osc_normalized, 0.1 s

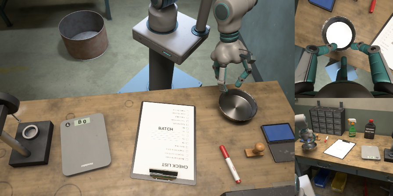R 253 491 1008, 17 37 -92, 61 -77 -20, 50, tips 0 -35 179, 30 17 179, -30 18 179. Camera 850 589 1695, -42 -36 -83, -64 77 -1

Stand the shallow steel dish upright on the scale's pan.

[-0.037, 0.022, -0.036, 0.000, 0.000, 0.000, 0.46, 0.000, 0.000, 0.000, 0.000, 0.000, 0.000, 0.000, 0.000, 0.000]
